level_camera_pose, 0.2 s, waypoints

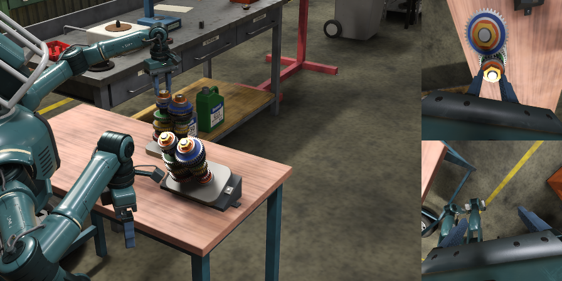R -214 760 1034, -1 100 0, 32 0 -95, 110. L -187 749 1818, 0 100 1, -85 0 -53, 35. Base. Camera 985, -1 46 89, 100 2 0
R446690509499600500532500405110 L453687704500600501415500447035 B500500500

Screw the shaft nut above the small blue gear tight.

R446690508499600500532500405110 L454687703500600500413500451050 B500500499
